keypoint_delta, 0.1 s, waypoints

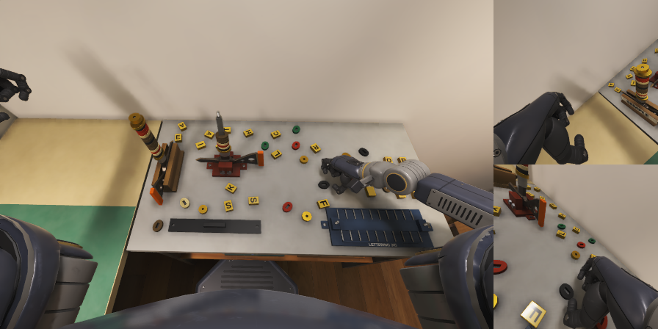R 268 624 298, -16 98 -6, -37 0 93, 24, tips 17 20 107, 16 74 107, 6 44 74, -10 40 66, -21 39 60. L -492 336 328, 9 100 -1, -19 0 -98, 26, tips 16 -19 107, 16 -75 108, 6 -44 74, -10 -40 66, -21 -39 59. Base. Head 1 60. Camera 1415, 0 87 50, 100 0 0

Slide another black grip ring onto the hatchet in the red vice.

R496510500500500496496500504t500500500i501500501m500500499r500500499l500500500 L500500500499500495501500504t500500501i500500500m500500500r500500500l500500499 E502499
